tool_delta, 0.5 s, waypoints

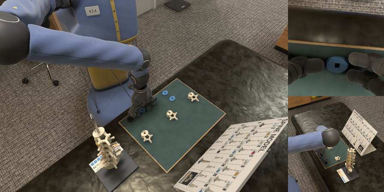R -32 868 568, 0 100 0, 72 0 69, 36, tips 0 -30 159, 15 29 160, -15 28 160. Base. Camera 1551, -2 79 61, 100 3 0

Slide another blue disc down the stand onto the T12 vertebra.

R500500499500500500489t500507498i500494499m500494499 B500500500
